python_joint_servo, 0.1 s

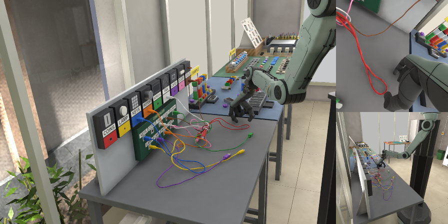R joints 100 25 69 13 -78 -39, 27 -576 871, -14 26 -96, 46 -84 -29, 40, tips 20 17 138, 19 98 140, 8 53 90, -13 48 80. Torso joints 778. Base. Camera 825 768 1550, -26 -89 -36, -95 31 -8
arm.servo_j([1.744, 0.441, 1.196, 0.221, -1.367, -0.686])
arm.gripper.move(0.040)
arm.move_thumb(0.020, 0.017, 0.138)
arm.move_index(0.019, 0.098, 0.140)
arm.move_middle(0.008, 0.053, 0.090)
arm.move_ring(-0.013, 0.048, 0.080)
torso.move(0.778)
base.move(0.000, 0.000, 0.000)

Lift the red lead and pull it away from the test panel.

arm.servo_j([1.740, 0.435, 1.212, 0.199, -1.396, -0.678])
arm.gripper.move(0.043)
arm.move_index(0.017, 0.106, 0.141)
